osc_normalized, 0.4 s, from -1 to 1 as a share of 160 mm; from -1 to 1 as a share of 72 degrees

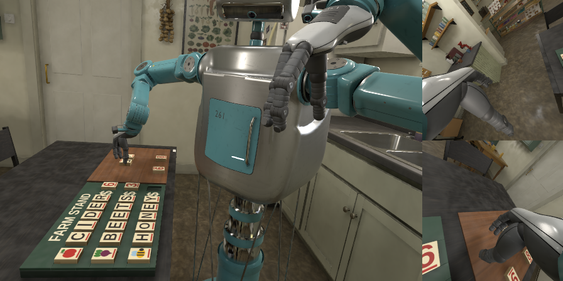R 256 -445 853, 0 1 -100, -3 -100 -1, 50, tips 15 14 124, 21 79 125, 4 79 125. L 387 339 1183, 0 0 -100, -100 0 0, 96, tips 15 12 123, 21 -106 124, 4 -106 125. Base. Camera 709 509 1234, -68 -69 -27, -73 68 9

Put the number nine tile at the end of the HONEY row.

[-0.613, 0.007, -0.189, -0.001, 0.001, -0.330, -0.03, 0.000, 0.000, 0.000, 0.000, 0.000, 0.000, 0.000, 0.000, 0.000, 0.000, 0.000, 0.000, 0.000, 0.000, 0.000, -1.00, 0.000, 0.000, 0.000, 0.000, 0.000, 0.000, 0.000, 0.000, 0.000, 0.000, 0.000, 0.000]
